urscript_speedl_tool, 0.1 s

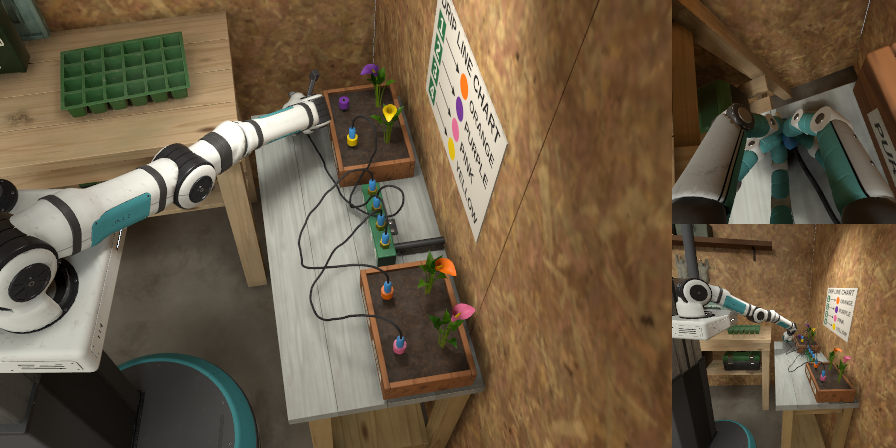R -130 1318 1199, -23 73 64, 32 68 -66, 14, tips 0 -12 142, 9 -3 141, 13 10 144, -13 9 143, -9 -3 141. Base. Camera 1342, -2 84 54, 100 2 0

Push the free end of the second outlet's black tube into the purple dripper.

speedl(in_tool([0.005, -0.039, -0.041, 0.00, 0.00, 0.00]), a=5)
rq_move(255)
set_thumb([0.000, 0.000, 0.000])
set_index([0.000, 0.000, 0.000])
set_middle([0.000, 0.000, 0.000])
set_ring([0.000, 0.000, 0.000])
set_little([0.000, 0.000, 0.000])
set_base([0.000, 0.000, 0.00])
